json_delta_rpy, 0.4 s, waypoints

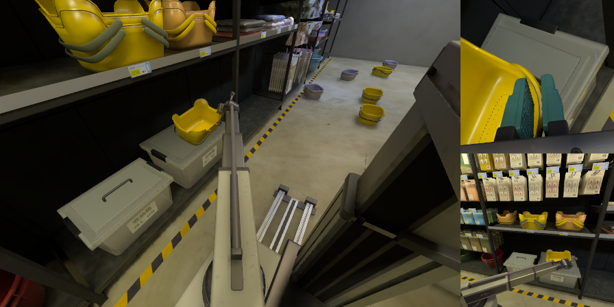R 591 -727 570, 69 -48 -54, -71 -62 -35, 12. Base. Head -57 41. Camera 1 99 1089, 41 -64 -65, -84 -54 0

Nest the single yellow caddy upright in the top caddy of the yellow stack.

{"arm": {"position": {"x": -60.6, "y": 28.8, "z": 13.3}, "rotation": {"roll": 1.6, "pitch": -6.7, "yaw": -1.4}, "grip": 0.00}}
